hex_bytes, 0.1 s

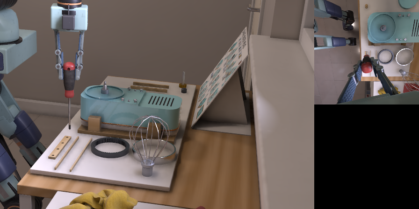R -217 426 1344, 0 100 0, 99 0 10, 31. Base. Camera 1366, 2 35 93, 100 -6 0

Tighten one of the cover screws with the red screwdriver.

80984A7CA7EF812630D7E800800800
